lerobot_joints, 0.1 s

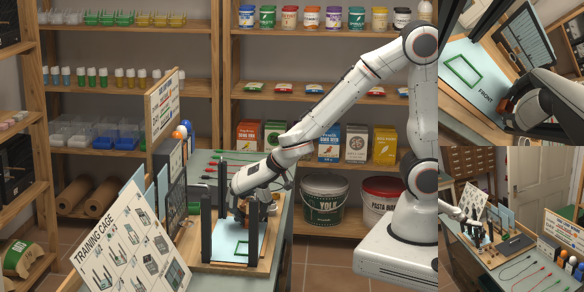R joints -26 0 137 -76 21 56, 511 145 65, 10 -31 -95, 92 38 -3, 31, tips 21 40 176, 34 92 178, 9 92 178, -14 61 79, -31 59 72. Torso joints 516. Base. Camera -323 1701 889, 49 -81 -32, -86 -52 -1
{"j1.pos": -26.3, "j2.pos": 0.3, "j3.pos": 137.3, "j4.pos": -75.5, "j5.pos": 21.1, "j6.pos": 55.6, "grip.pos": 23, "thumb_x.pos": 21.3, "thumb_y.pos": 40.0, "thumb_z.pos": 176.4, "index_x.pos": 33.6, "index_y.pos": 92.4, "index_z.pos": 178.0, "middle_x.pos": 9.1, "middle_y.pos": 91.7, "middle_z.pos": 177.6, "ring_x.pos": -14.1, "ring_y.pos": 60.9, "ring_z.pos": 78.9, "little_x.pos": -31.1, "little_y.pos": 59.3, "little_z.pos": 71.7, "t1.pos": 516.4, "forward.pos": 0.0, "left.pos": 0.0, "turn_left.pos": 0.0}

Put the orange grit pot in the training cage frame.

{"j1.pos": -26.2, "j2.pos": 0.3, "j3.pos": 137.3, "j4.pos": -75.7, "j5.pos": 21.0, "j6.pos": 55.8, "grip.pos": 24, "thumb_x.pos": 21.4, "thumb_y.pos": 39.4, "thumb_z.pos": 176.4, "index_x.pos": 33.6, "index_y.pos": 93.2, "index_z.pos": 177.9, "middle_x.pos": 9.0, "middle_y.pos": 92.3, "middle_z.pos": 177.6, "ring_x.pos": -14.5, "ring_y.pos": 60.6, "ring_z.pos": 79.0, "little_x.pos": -30.4, "little_y.pos": 59.0, "little_z.pos": 72.3, "t1.pos": 516.4, "forward.pos": 0.0, "left.pos": 0.0, "turn_left.pos": 0.0}
